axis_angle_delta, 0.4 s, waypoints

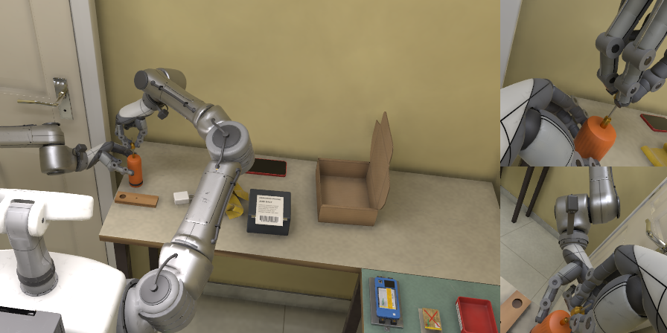R 698 9 160, 0 0 -100, -9 100 0, 6, tips 17 38 134, 26 61 136, 7 60 135, -11 46 61. L 696 17 70, 3 -86 -50, -100 -3 -1, 34, tips 15 -26 134, 26 -76 135, 7 -76 135, -11 -47 60. Base. Camera -602 -423 1241, 76 5 -65, 12 -99 6

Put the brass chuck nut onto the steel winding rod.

right position: 0.1 0.0 -1.0; rotation: -0.01 0.03 1.00 16.5; gripper: 0.0; thumb: 0.0 0.9 -0.2; index: -0.1 -0.5 -0.1; middle: 0.0 -0.3 -0.1; ring: 0.0 -0.1 0.1
left position: 0.1 0.0 -0.9; rotation: 0.75 0.64 0.18 0.6; gripper: 1.9; thumb: 0.5 -4.2 -1.7; index: -0.3 2.3 -0.7; middle: -0.1 2.1 -0.8; ring: 0.0 0.0 0.0
